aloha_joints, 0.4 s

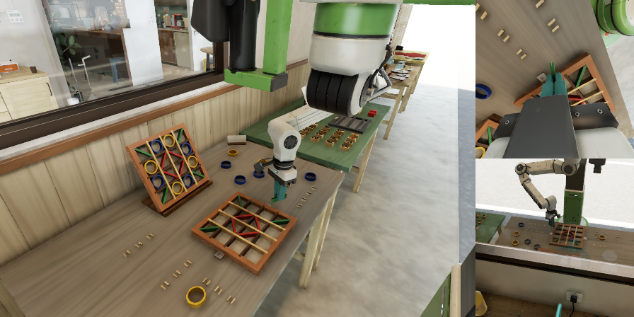R joints 94 83 -132 136 -125 67 -13, 480 -105 72, -2 3 -100, -91 42 3, 6. Torso joints 526. Base. Camera 175 571 650, 51 -70 -51, -80 -60 2
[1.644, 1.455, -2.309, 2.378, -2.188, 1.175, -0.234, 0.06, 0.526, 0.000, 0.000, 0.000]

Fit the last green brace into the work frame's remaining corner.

[1.471, 1.372, -2.344, 2.466, -2.283, 1.271, -0.265, 0.00, 0.526, 0.000, 0.000, 0.000]
